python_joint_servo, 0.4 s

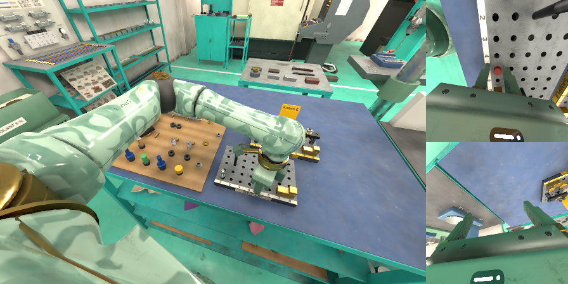R joints 133 63 -116 116 -122 82 -149, 533 -305 1059, 48 0 -87, 0 100 1, 110. L joints 96 22 -98 106 115 -99 25, 437 52 892, 0 0 -100, 100 0 0, 31. Torso joints 286. Base. Camera 156 44 1324, 59 38 -71, 54 -84 0
right.servo_j([2.323, 1.098, -2.025, 2.033, -2.121, 1.433, -2.597])
right.gripper.move(0.110)
left.servo_j([1.676, 0.384, -1.707, 1.842, 2.002, -1.729, 0.434])
left.gripper.move(0.031)
torso.move(0.286)
base.move(0.000, 0.000, 0.000)

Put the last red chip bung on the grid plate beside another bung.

right.servo_j([2.324, 1.097, -2.024, 2.034, -2.122, 1.434, -2.596])
left.servo_j([1.745, 0.422, -1.692, 1.888, 2.083, -1.759, 0.445])
